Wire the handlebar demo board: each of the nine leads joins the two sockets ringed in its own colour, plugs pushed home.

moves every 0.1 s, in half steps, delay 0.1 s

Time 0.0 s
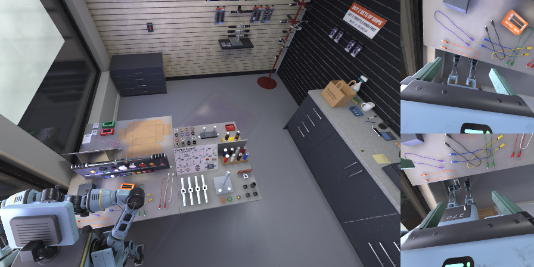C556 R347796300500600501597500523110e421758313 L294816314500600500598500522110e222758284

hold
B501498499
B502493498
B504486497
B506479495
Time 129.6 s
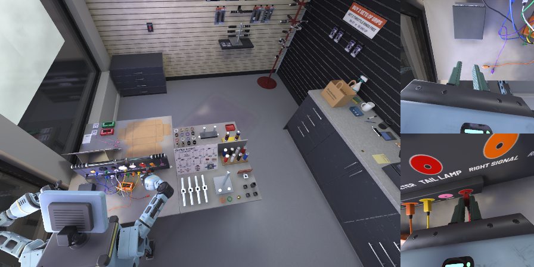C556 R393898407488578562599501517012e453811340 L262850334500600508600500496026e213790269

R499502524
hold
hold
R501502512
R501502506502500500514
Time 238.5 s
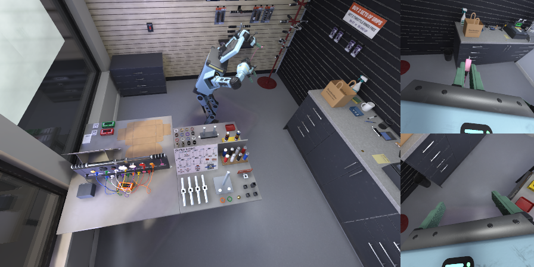C556 R669791640558575467450500413109e608765589 L690747726588543482480500402012e643755807

B566512492
B567512492
B567512492
B565512492
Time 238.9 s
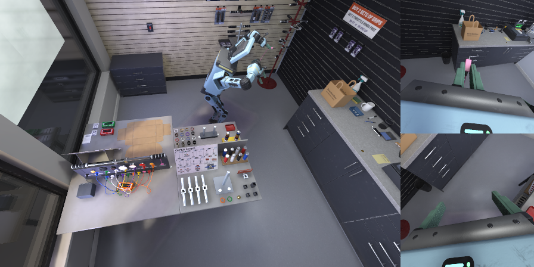C556 R697791637557575466448500414109e635765587 L720747722588544479477500403012e674755804

B561511493
B556510493
B550509494
B542508495
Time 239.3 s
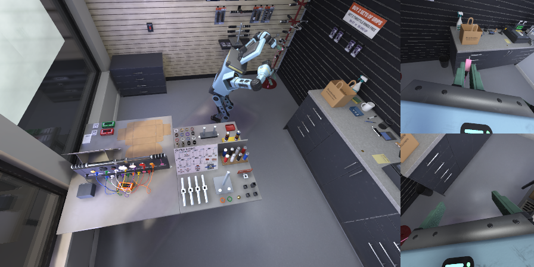C556 R722791633556575465447500416109e657765585 L747747718587544478475500403012e701755801

B533507496
B523505497
B513502499
B505500499
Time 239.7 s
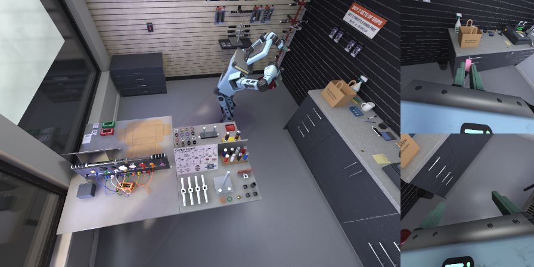C556 R734791631556575464446500416109e667765584 L761747716587544477474500403012e713755800

B504500497
B508500493
B515500489
B521500484
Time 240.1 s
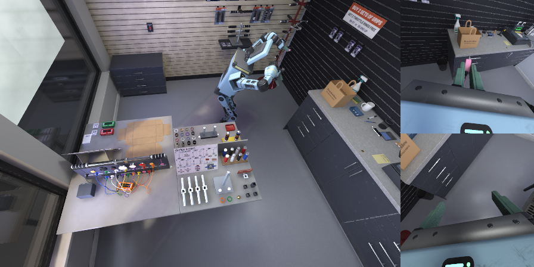C556 R735791629555575463444500417109e668765582 L762746713587543475472500404012e718755797

B526499480
B531499477
B536499474
B540498470
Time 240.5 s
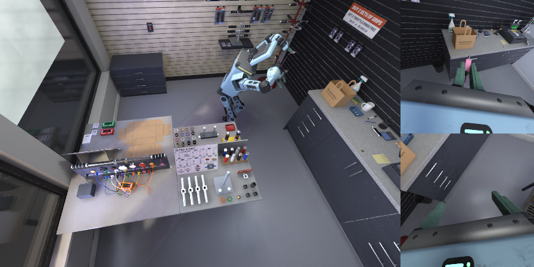C556 R742791617553575459439500421109e672765576 L775747700585543469466500406012e736755787

B544498466
B548498463
B553497460
B556497457
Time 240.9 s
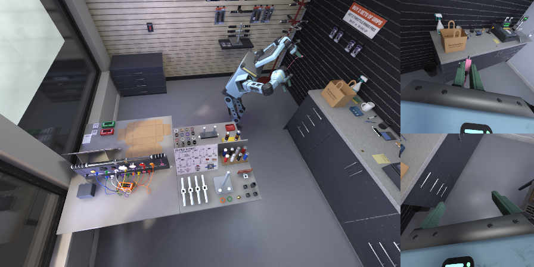C556 R751791599548575454430500428109e677765565 L793747677581543460456500410012e764755768

B560497454
B563496452
B566496450
B568496448
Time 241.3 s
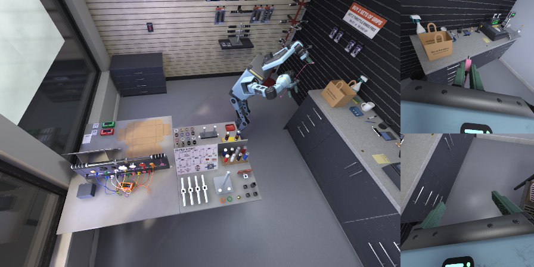C556 R759791577542575448422500437109e681765551 L810747650575543450445500416012e797755739

B570496446
B571495445
B573495444
B574495443
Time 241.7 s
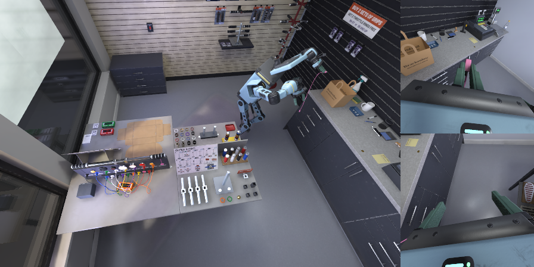C556 R765791547533575442413500451109e684765533 L827747610566543439432500426012e829755701

B575495443
B575495443
B575495443
B575495443
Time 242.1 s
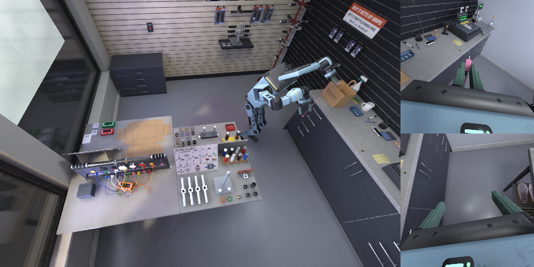C556 R766791514523575438406500466109e684765515 L838747566555543429421500439012e855755655

B574495443
B573495444
B571496445
B569496447
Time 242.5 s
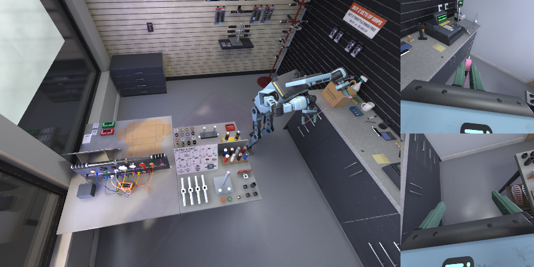C556 R761791483512575435401500483109e680765497 L841747521542544420412500453012e873755607

B567496449
B564496451
B561497453
B558497456
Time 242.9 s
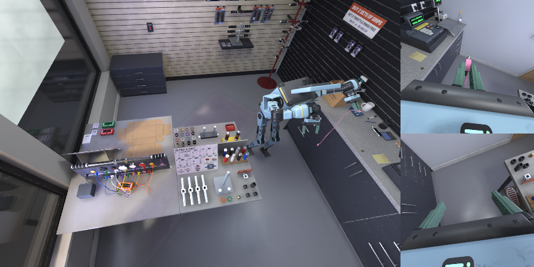C556 R753791455502575434400500498109e675765483 L838747481529544415406500467012e881755562

B554497459
B550497462
B547498464
B542498468
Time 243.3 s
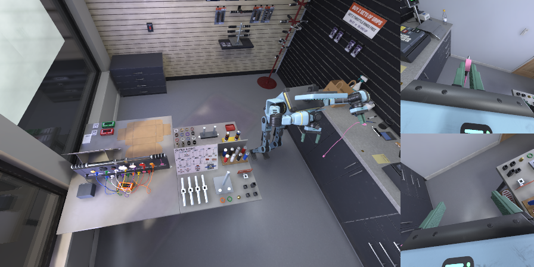C556 R743791435494575434401500510109e669765471 L830747450519544412402500479012e884755526

B537499471
B533499475
B528499479
B523499483
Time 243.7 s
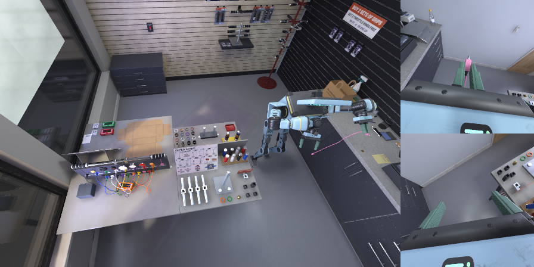C556 R734791420488575435402500519109e665765464 L822747427511543411401500488012e883755502

B518500486
B512500490
B507500495
B503501498
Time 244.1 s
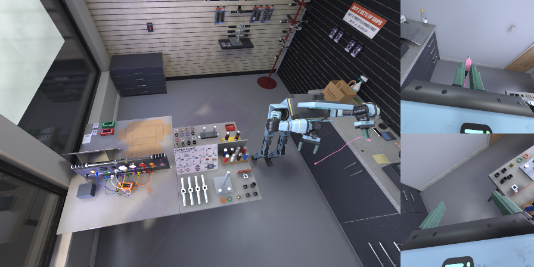C556 R730791415486575435402500522109e663765462 L819747420508544410400500491012e882755493

B504504495
B509509489
B516514481
B522519475
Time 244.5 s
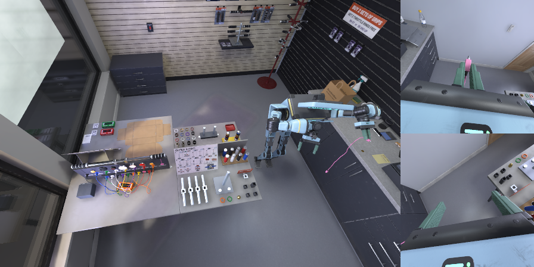C556 R730791415484575435403501524109e664765462 L818746418506543410400500493012e884755486

B527523469
B531527464
B535530460
B538532456
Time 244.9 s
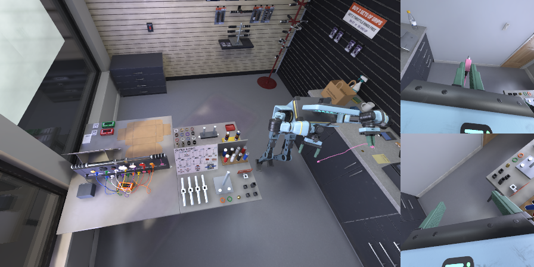C556 R729791407478575437406501534109e669765461 L818747401497543410400500503012e890755462

B541534454
B542535452
B542535452
B541534452
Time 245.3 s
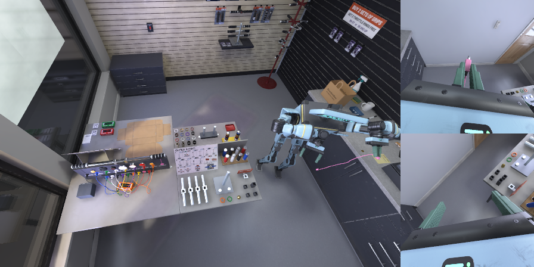C556 R727791396469575441411500546109e674765458 L814747378485543411401500517012e893755428

B540534454
B538532457
B535530460
B531526464
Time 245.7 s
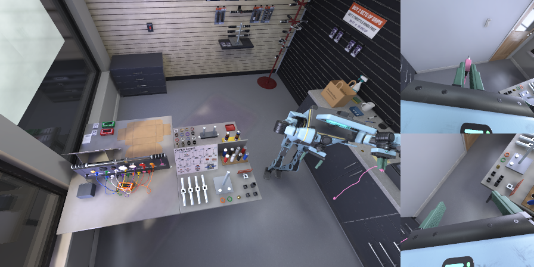C556 R723791386461575446419500559109e679765455 L806747355472544415405500531012e892755397

B526523469
B521518475
B516514481
B510509488
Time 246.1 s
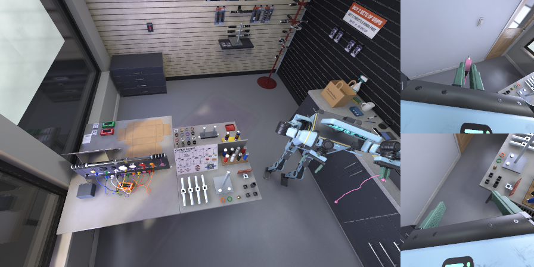C556 R720791381457575449424500565109e682765453 L801747344465544417408500538012e890755378

B504504495
B501501499
B501501499
B502501498
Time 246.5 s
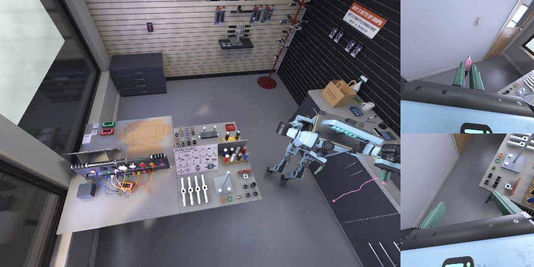C556 R719791380456575450425500566109e682765453 L799747342464543417408500540012e889755376

B503502497
B503503496
B504504495
B505505494
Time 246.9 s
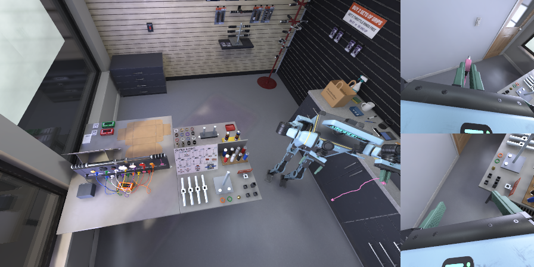C556 R719791380456575450426500567109e682765453 L798747341463543418409500541012e889755373

B506505494
B506506493
B506506493
B507506492
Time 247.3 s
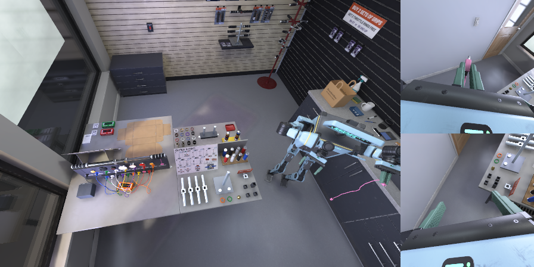C556 R718791378455575451427500568109e683765452 L797747338462543418409500542012e888755368

B507506491
B507507491
B508507491
B508507491
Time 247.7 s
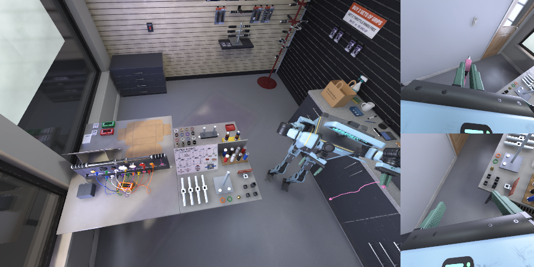C556 R717791377454575452429500570109e684765451 L795747334460543419411500545012e886755362

B508507490
B508507490
B508507491
B508507491
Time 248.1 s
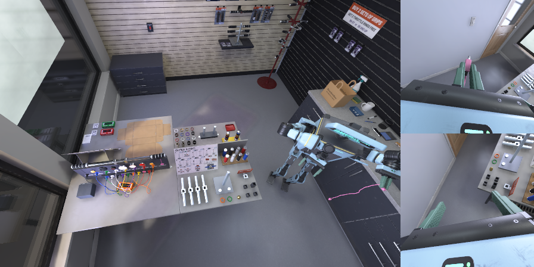C556 R715791375452575454431500572109e685765451 L792747330457543421412500547012e885755356

B508507491
B507507491
B507507492
B506506492
